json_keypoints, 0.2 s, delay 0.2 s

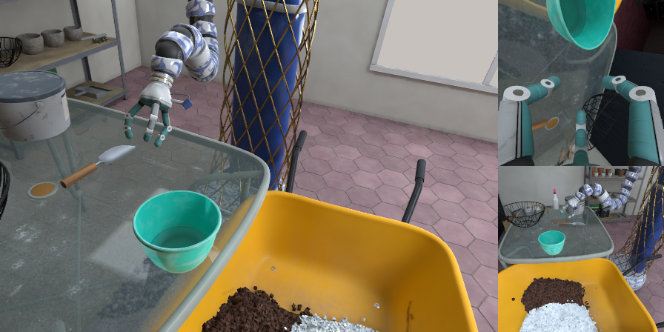R 784 136 980, 65 18 -74, 76 -24 60, 71, tips 0 -44 147, 38 22 147, -38 22 147. Camera 1351 781 1474, -72 -40 -57, -53 85 7
{"arm": {"points": [706.2, 114.4, 1069.5, 749.1, 147.2, 953.0, 818.3, 125.3, 1007.8], "thumb": [0.0, -43.5, 146.7], "index": [37.6, 21.7, 146.8], "middle": [-37.7, 21.7, 146.8]}}

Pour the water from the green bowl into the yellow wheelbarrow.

{"arm": {"points": [718.9, 219.7, 1107.1, 730.8, 236.8, 980.5, 812.5, 231.0, 1020.0], "thumb": [0.0, -43.4, 146.9], "index": [37.8, 22.2, 146.2], "middle": [-37.8, 22.3, 146.2]}}
